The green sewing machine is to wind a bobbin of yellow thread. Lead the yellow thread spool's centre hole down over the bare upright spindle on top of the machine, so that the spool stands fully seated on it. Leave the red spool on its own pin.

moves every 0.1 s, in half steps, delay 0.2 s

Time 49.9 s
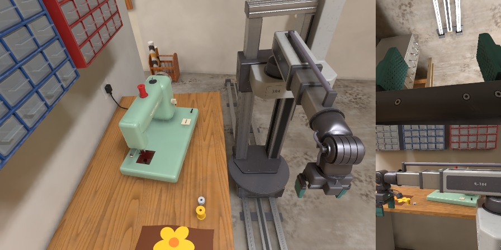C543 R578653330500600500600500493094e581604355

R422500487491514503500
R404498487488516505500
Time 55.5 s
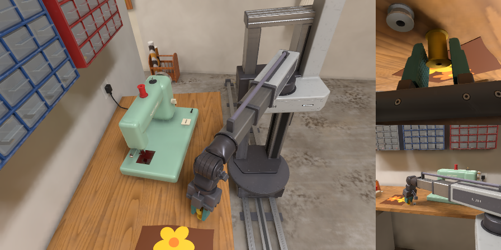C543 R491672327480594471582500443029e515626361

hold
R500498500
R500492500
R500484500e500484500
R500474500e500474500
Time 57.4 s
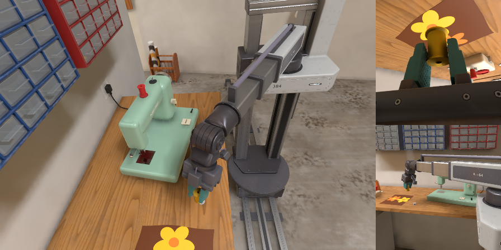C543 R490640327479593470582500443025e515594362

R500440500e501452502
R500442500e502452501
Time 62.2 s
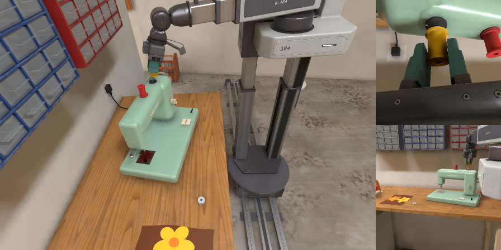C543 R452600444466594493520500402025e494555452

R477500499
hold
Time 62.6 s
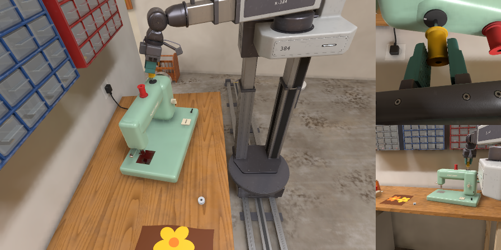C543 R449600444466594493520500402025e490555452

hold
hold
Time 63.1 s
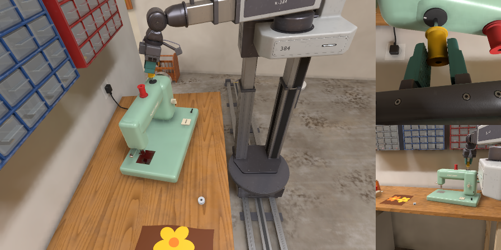C543 R449601444466594493520500402025e490555452

R500508500
R500510500
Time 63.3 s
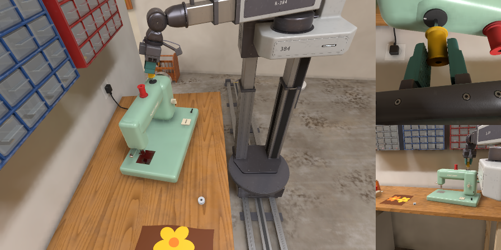C543 R449601444466594493520500402025e490555452

R500510500
R500510500
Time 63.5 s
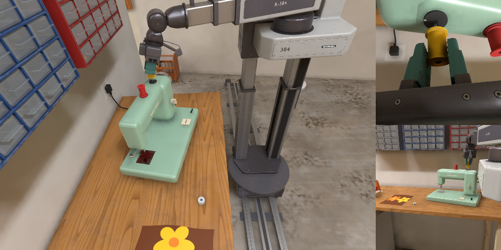C543 R449602444466594493520500402025e490556452

R500510500
R500510500
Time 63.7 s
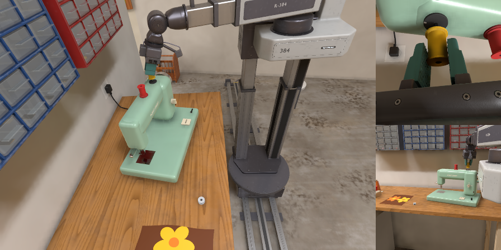C543 R449603444466594493520500402025e490557452

R500510500
R500510500
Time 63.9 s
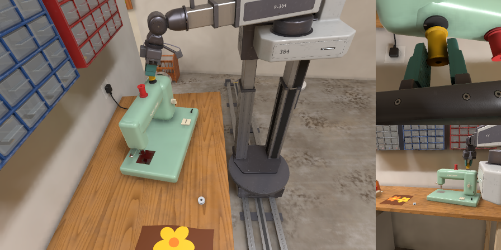C543 R449604444466594493520500402025e490558452

R500508500
R500508500
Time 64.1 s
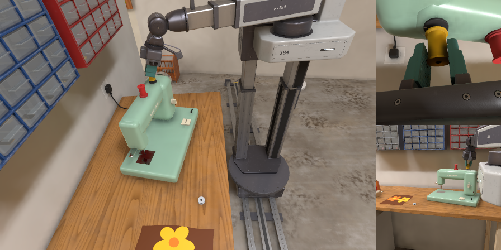C543 R449605444466594493520500402025e490560452

R500506500
R500506500
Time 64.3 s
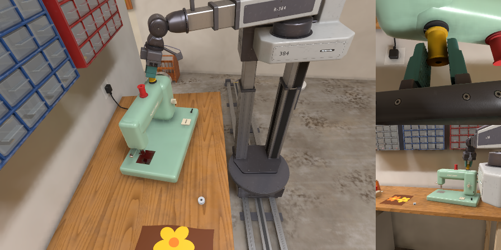C543 R449606444466594493520500402025e490560452

hold
hold
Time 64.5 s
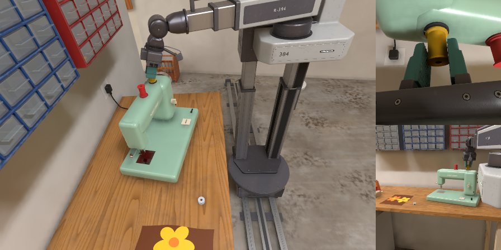C543 R449606444466594493520500402025e490561452

hold
hold
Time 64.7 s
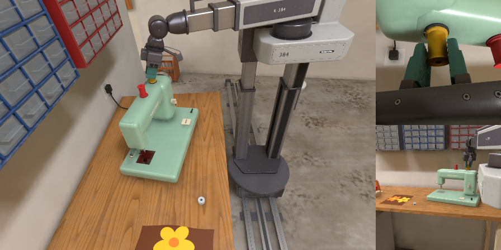C543 R449607444466594493520500402025e490561452

R500502500500500500525
hold
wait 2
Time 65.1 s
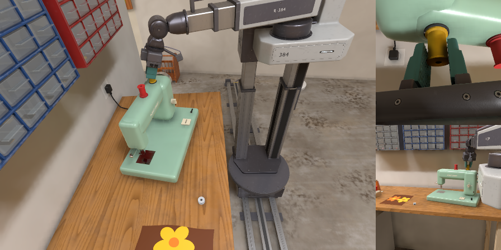C543 R449607444465594493520500402025e490561452

hold
R500500500
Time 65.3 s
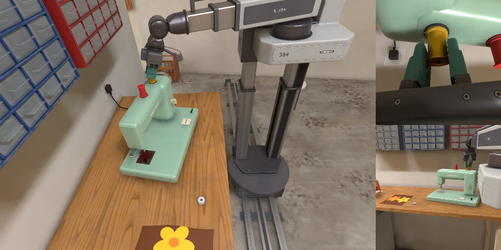C543 R449607444465594493520500402030e490561452

hold
hold
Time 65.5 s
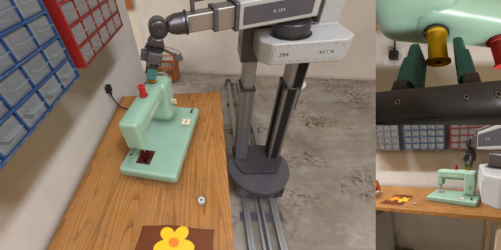C543 R449607444466594493520500402048e490561452

R508500500
R524500505
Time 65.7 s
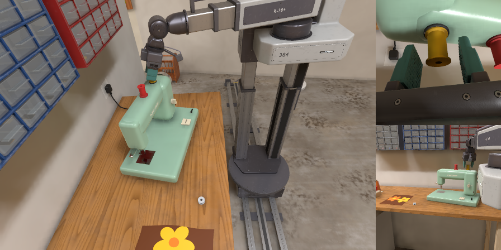C543 R449607444466594493520500402050e490561452

R547498510
R569498515
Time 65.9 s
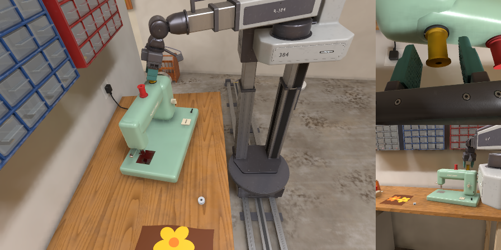C543 R452607444466594493520500402050e492561452

R585500518
R588502519
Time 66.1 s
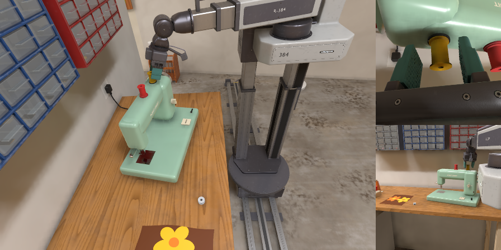C543 R460607446466594493520500402050e499561454

R585502518500500500540
R573500516500500500540
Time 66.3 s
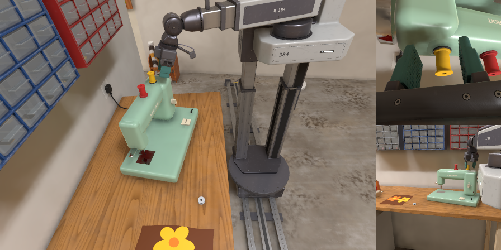C543 R466607447465594493520500402050e508561456

R555500511500500500540
R534500506501500498540
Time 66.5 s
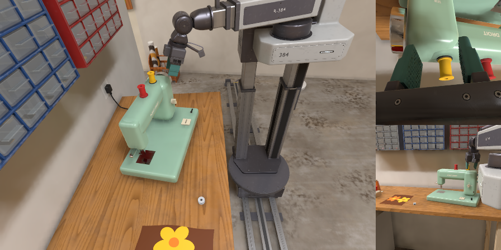C543 R476607449465593493520500402050e516561457

R518502503501500498540
R506500502500500500534
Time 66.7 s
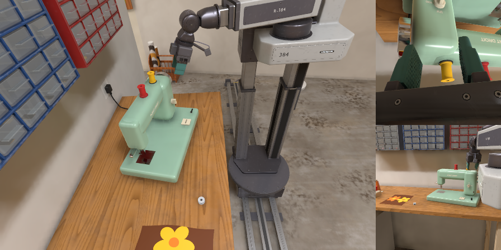C543 R478607450465594493520500402060e520561458

R502500501500500500500
hold
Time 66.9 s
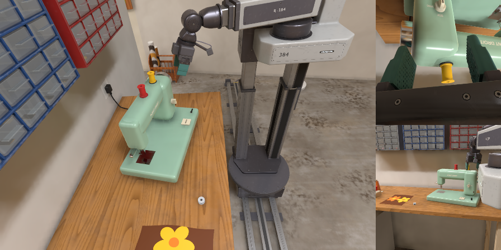C543 R479607450466594493520500402078e521561458

R498500499
hold
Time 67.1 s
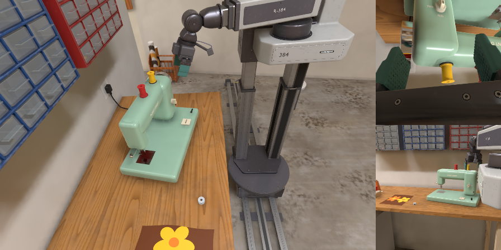C543 R479607450466594493520500402094e520561458

hold
hold
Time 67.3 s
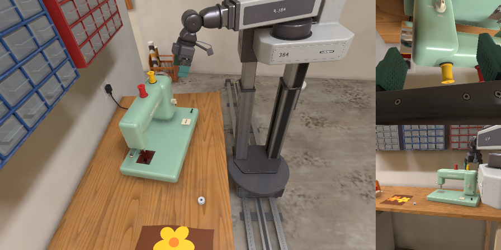C543 R479607450466594493520500402094e520561458

hold
hold
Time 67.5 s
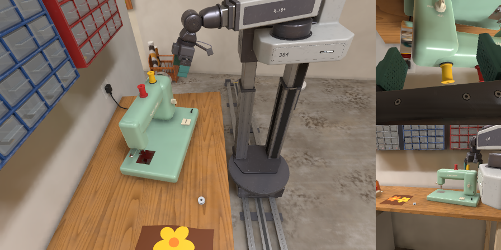C543 R479607450466594493520500402094e520561458

hold
hold
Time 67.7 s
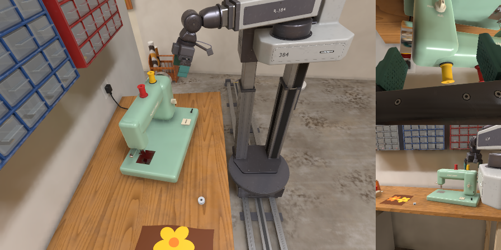C543 R479607450466594493520500402094e520561458

hold
hold
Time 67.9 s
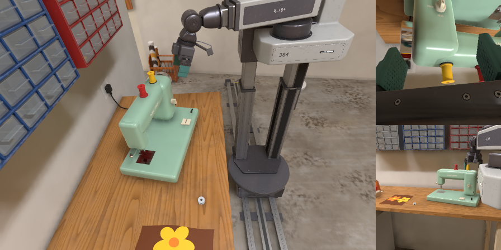C543 R479607450466594493520500402094e520561458

hold
hold
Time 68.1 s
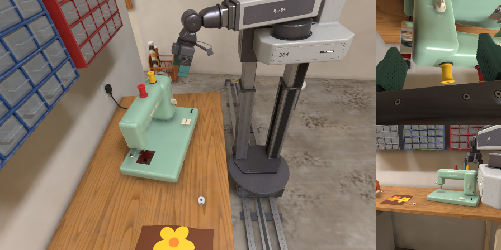C543 R479607450466594493520500402094e520561458

done
